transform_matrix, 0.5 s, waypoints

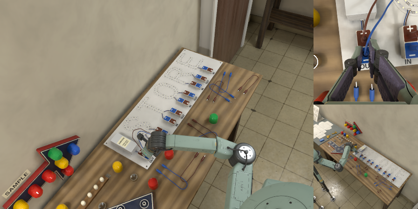R 750 -208 862, 42 -6 -90, -10 -99 2, 11. Base. Camera 240 278 2102, 40 -48 -78, -83 -55 -8
matrix: 0.901 -0.104 0.422 0.750 -0.087 -0.994 -0.059 -0.208 0.426 0.016 -0.905 0.862; gripper: 0.011
base: 0.000 0.000 0.000

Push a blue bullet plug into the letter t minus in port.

matrix: 0.901 -0.104 0.421 0.744 -0.087 -0.994 -0.059 -0.207 0.425 0.017 -0.905 0.874; gripper: 0.026
